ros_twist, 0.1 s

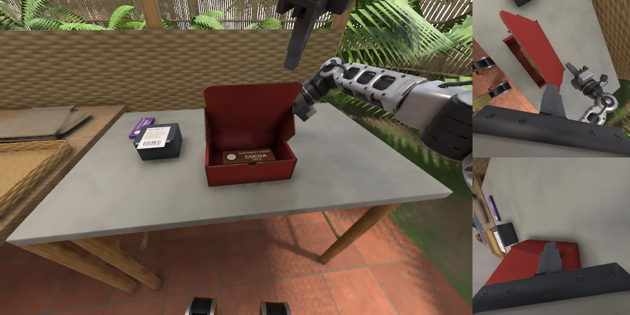R 609 -102 866, 1 65 -76, 13 -75 -64, 0. L 451 -79 1080, 34 6 -94, 77 -59 24, 0. Base. Head 3 41. Camera 124 4 1135, 75 4 -66, 5 -100 0

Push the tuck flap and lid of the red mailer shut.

right_twist: {linear: {x: -0.024, y: 0.053, z: -0.051}, angular: {x: 0.00, y: 0.00, z: 0.00}}
right_gripper: {position: 0.000}
left_twist: {linear: {x: 0.019, y: 0.008, z: -0.072}, angular: {x: 0.00, y: 0.00, z: 0.00}}
left_gripper: {position: 0.000}
cmd_vel: {linear: {x: 0.000, y: 0.000}, angular: {z: 0.00}}
head: {pan: 0.00, tilt: 0.00}
